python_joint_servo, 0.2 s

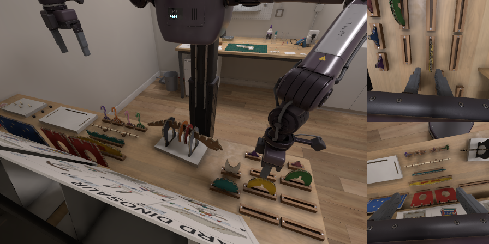R joints -18 133 24 119 -68 35 143, 413 -302 425, 0 0 -100, 0 100 0, 110. L joints 89 69 -121 96 -58 -4 26, 418 400 126, 0 0 -100, 100 1 0, 28. Torso joints 857. Base. Camera 798 323 586, -68 -36 -64, -43 90 -5
right.servo_j([-0.307, 2.323, 0.424, 2.082, -1.181, 0.610, 2.488])
right.gripper.move(0.110)
left.servo_j([1.546, 1.202, -2.110, 1.669, -1.007, -0.066, 0.458])
left.gripper.move(0.028)
torso.move(0.857)
base.move(0.000, 0.000, 0.000)

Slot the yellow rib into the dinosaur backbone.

left.servo_j([1.520, 1.204, -2.106, 1.606, -0.987, -0.040, 0.466])
